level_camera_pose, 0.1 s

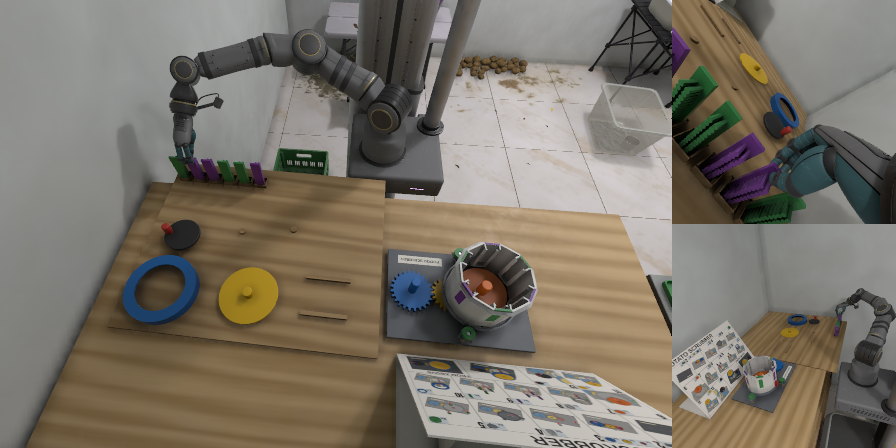R -394 678 627, -15 98 -12, -7 -14 -99, 2, tips 12 32 104, 20 46 105, 5 46 105. Base. Camera 1621, 0 85 53, 100 0 0
R402669407485598488493486401002t500500500i500500500m500500500 B500500500

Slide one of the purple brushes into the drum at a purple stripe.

R402670407485598488493486401000t502514494i498491497m499492496
